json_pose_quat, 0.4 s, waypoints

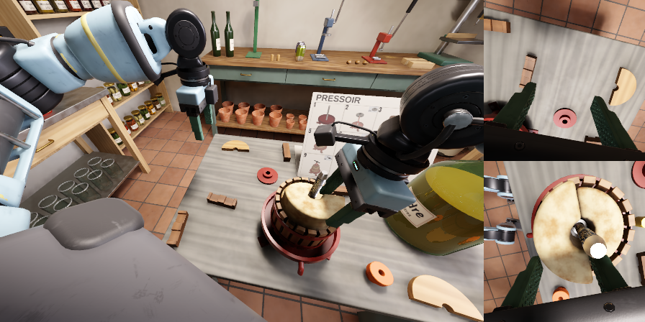R 439 -27 202, -7 17 -98, 93 36 0, 58. L 495 325 229, 0 0 -100, 94 34 0, 70. Base. Head 30 45. Camera 214 41 482, 61 35 -71, 50 -87 0
{"right": {"position": [0.439, -0.027, 0.202], "rotation": [0.075, -0.565, -0.820, -0.050], "gripper": 0.058}, "left": {"position": [0.495, 0.325, 0.229], "rotation": [0.001, -0.575, -0.818, 0.000], "gripper": 0.070}, "base": [0.000, 0.000, 0.000], "head": [0.525, 0.786]}

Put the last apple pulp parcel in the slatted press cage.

{"right": {"position": [0.439, -0.026, 0.171], "rotation": [0.077, -0.564, -0.820, -0.050], "gripper": 0.048}, "left": {"position": [0.495, 0.325, 0.230]}}
